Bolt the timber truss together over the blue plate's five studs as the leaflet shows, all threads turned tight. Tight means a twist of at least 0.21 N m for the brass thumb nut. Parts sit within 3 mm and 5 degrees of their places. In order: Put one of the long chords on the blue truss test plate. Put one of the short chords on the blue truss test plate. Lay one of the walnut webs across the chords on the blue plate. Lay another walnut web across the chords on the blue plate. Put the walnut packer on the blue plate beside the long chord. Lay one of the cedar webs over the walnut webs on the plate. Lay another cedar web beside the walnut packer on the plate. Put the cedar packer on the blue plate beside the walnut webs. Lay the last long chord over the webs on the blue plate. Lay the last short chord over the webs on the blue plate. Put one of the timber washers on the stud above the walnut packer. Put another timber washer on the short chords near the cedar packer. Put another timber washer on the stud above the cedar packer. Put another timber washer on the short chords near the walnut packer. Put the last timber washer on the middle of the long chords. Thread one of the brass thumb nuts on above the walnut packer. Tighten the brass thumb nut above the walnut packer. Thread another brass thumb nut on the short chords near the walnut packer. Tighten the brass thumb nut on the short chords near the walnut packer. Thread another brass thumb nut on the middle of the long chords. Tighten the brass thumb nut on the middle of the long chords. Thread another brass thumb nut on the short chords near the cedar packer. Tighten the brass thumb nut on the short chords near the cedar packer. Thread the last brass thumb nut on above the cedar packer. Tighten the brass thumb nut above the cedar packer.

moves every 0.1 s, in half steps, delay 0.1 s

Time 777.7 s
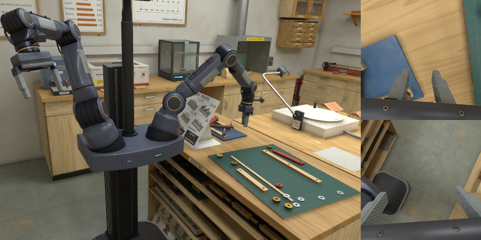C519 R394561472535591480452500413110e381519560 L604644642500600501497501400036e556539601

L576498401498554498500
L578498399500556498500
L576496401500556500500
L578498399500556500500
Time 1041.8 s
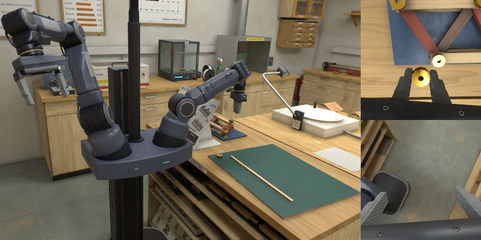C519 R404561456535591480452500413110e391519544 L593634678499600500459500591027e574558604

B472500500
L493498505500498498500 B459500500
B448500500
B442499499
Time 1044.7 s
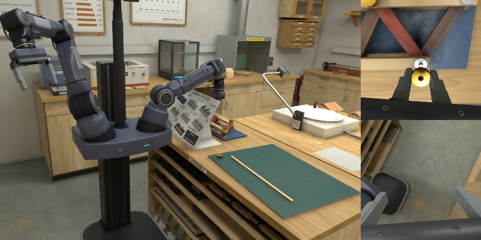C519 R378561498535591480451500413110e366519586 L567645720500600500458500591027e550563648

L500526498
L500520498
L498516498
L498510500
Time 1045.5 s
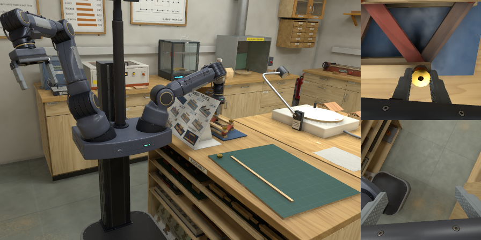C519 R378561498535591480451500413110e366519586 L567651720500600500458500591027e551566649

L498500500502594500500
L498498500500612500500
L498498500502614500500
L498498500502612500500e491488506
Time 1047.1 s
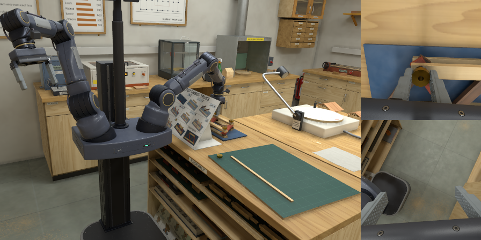C519 R378561498535591480451500413110e366519586 L567652720500600500527500404027e539554658

L500498498500614500500
L500498498502614500500
L500498498502614498500
L498498498500616500500
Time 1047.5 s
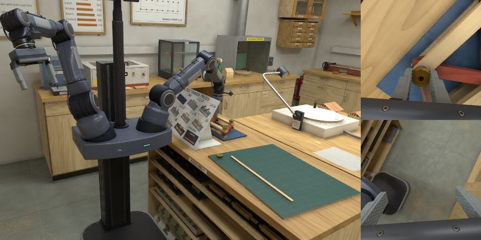C519 R378561498535591480451500413110e366519586 L567652720500600500445500417027e536552661

L498498498502612500500
L498498498502610498500
L498498498502612498500
L498498498502612500500
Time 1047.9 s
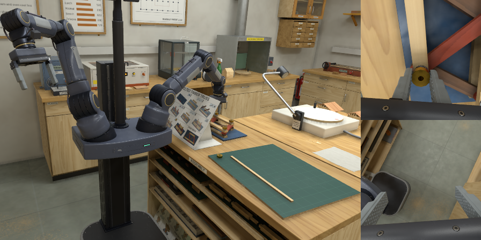C519 R378561498535591480451500413110e366519586 L567652720500600500401500486027e532551664

L498498498502604498500
L498494498500564498500
L498492498500524500500
L498490498
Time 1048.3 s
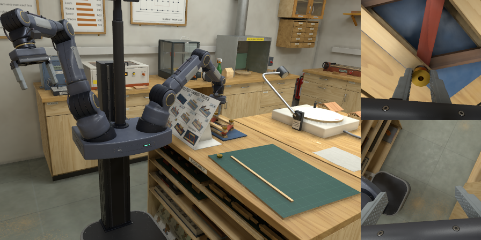C519 R378561499535591480451500413110e366519586 L567652720500600500407500536027e529550666

hold
hold
L498490498500500500511
hold
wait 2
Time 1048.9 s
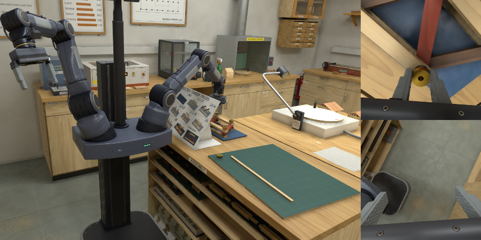C519 R378561498535591480451500413110e366519586 L567651720500600500407500536037e529550666

hold
hold
L500502498500474500500
L500500498500430500500
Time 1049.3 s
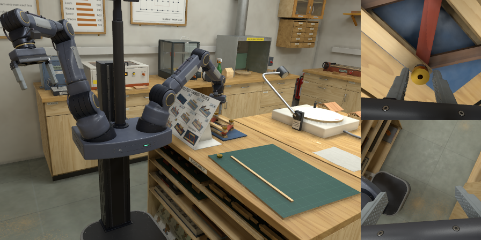C519 R378561498535591480451500413110e366519586 L567651720500600500406500533038e530550666

L500500498500400500500
L500498498500388500500
L500500498500388500500
L500500500500388500500
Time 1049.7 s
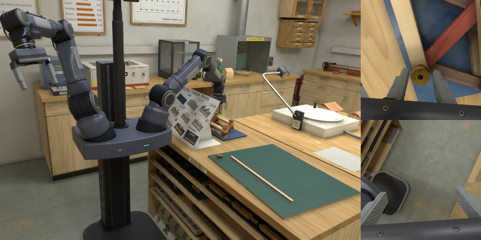C519 R378561498535591480451500413110e366519586 L567651720500600500408500462038e533551663

L500500500500386500500
L500498500500388500500
L498498498500388500500
L498500498498388500500
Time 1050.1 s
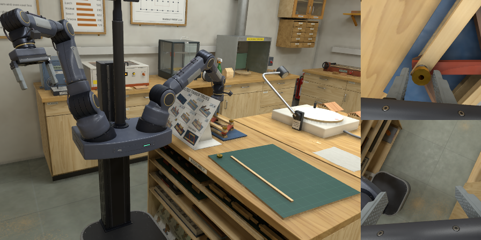C519 R378561498535591480451500413110e366519586 L567651721500600500468501405038e537553660

L500500498498386500500e523514483
L500498500500388500500
L500498498500386500500
L498500498500388500500
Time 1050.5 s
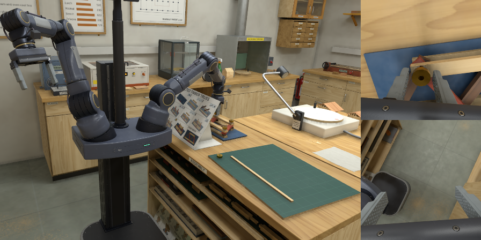C519 R378561498535591480451500413110e366519586 L567651721500600500549500413038e541555657

L498500498500386500500
L498498498500386500500
L500498500498388500500
L500500498498390500500
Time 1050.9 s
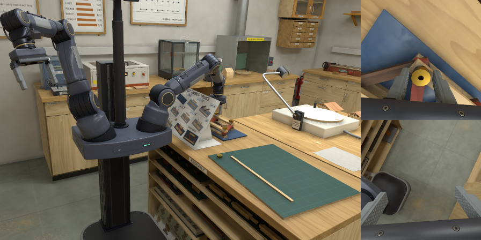C519 R378561498535591480451500413110e366519586 L567651720500600500598500480038e544558654

L498500500500388500500
L498500498500386500500
L498500498500386500500
L498498498500388500500
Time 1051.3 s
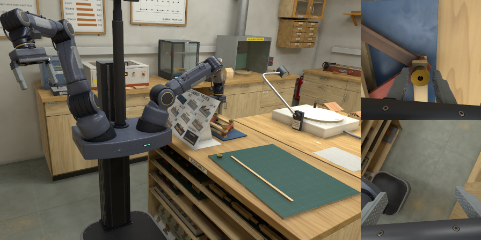C519 R378561498535591480451500413110e366519586 L567652721500600500580500560038e547561652

L500498498500388500500e516520487
L500500498500386500500
L500500500500388500500
L498498500500388500500
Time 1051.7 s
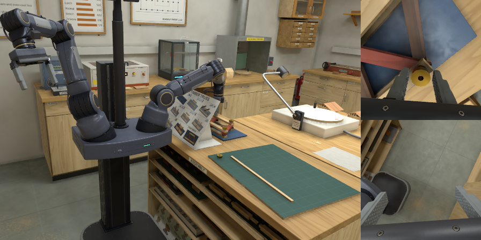C519 R378561498535591480451500413110e366519586 L567652720500600500508500600038e550565650

L500498498500414500500
L498498498500458500500
hold
hold
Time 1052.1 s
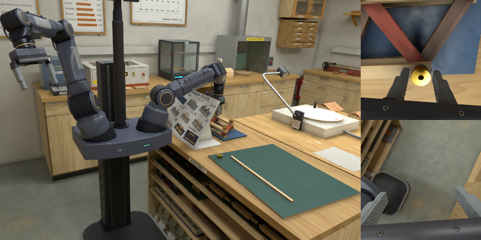C519 R378561498535591480451500413110e366519586 L567652721500600500459500591038e551566649

hold
L500498498500500500485
hold
hold
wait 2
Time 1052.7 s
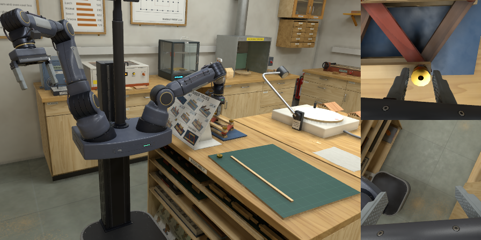C519 R378561498535591480451500413110e366519586 L567652720500600500459500591027e551566649

hold
L498498500500526500500
L498498500502572500494
L498498500502602498500e493488505
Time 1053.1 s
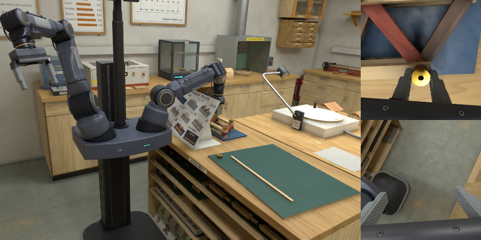C519 R378561498535591480451500413110e366519586 L567652720500600500472500596027e550565649

L498500500500612500500
L498498500502612500500
L498498500502612500500
L498498500500614500500
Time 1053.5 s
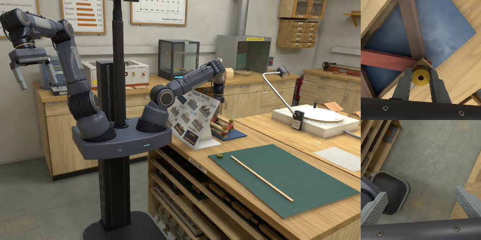C519 R378561498535591480451500413110e366519586 L567652720500600500553500585027e548562651

L498498500500612500500
L498498500502614498500
L498498500502612498500
L498498500502614500500
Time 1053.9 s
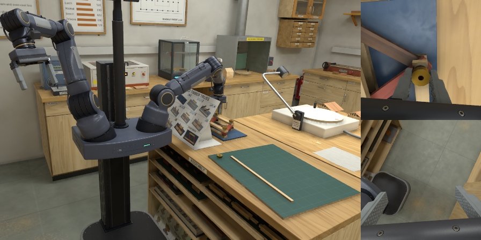C519 R378561498535591480451500413110e366519586 L567652720500600500599500517027e545559654

L500498502502614500500
L500498502500614500500
L500498502502614498500
L500498502502616498500e487490509
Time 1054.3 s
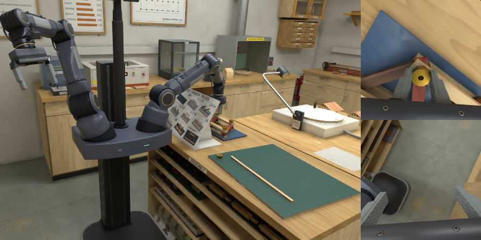C519 R378561498535591480451500413110e366519586 L567652720500600500578500438027e541556657

L500498500502614500500
L500498500502614500500
L500498500500614500500
L500498500500614500500
